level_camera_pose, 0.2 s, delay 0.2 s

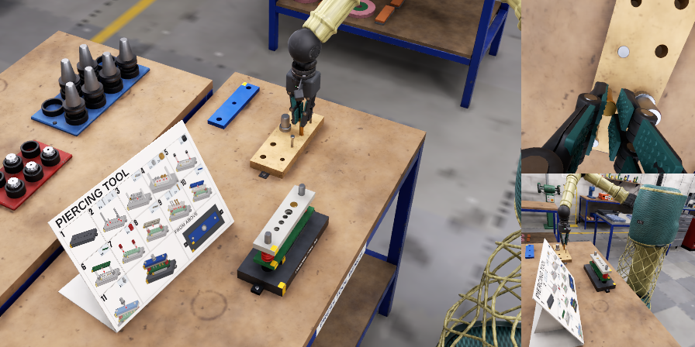R 113 1293 1613, 1 100 0, -88 1 47, 13. Base. Camera 1387, 0 68 73, 100 0 0
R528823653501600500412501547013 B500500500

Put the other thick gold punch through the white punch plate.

R527804642501600500412500547000
